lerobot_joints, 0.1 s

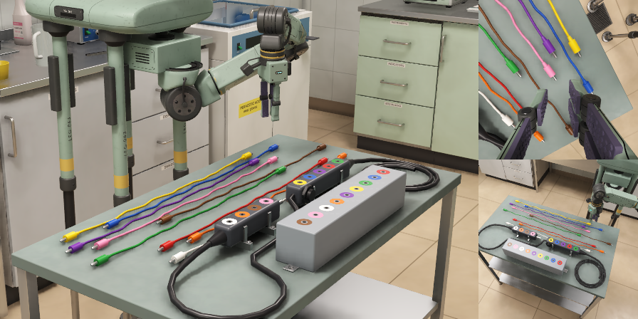R joints -51 114 61 109 56 111 54, 592 -62 989, -2 7 -100, -83 56 6, 27. Torso joints 530. Base. Camera 1705 -1760 1576, -55 77 -33, 81 59 1
{"j1.pos": -50.7, "j2.pos": 114.0, "j3.pos": 60.7, "j4.pos": 109.1, "j5.pos": 56.4, "j6.pos": 110.9, "j7.pos": 54.0, "grip.pos": 23, "t1.pos": 530.3, "forward.pos": 0.0, "left.pos": 0.0, "turn_left.pos": 0.0}

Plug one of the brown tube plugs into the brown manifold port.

{"j1.pos": -55.4, "j2.pos": 113.6, "j3.pos": 61.2, "j4.pos": 107.2, "j5.pos": 59.6, "j6.pos": 111.1, "j7.pos": 52.4, "grip.pos": 22, "t1.pos": 530.5, "forward.pos": -0.1, "left.pos": -0.2, "turn_left.pos": 0.0}
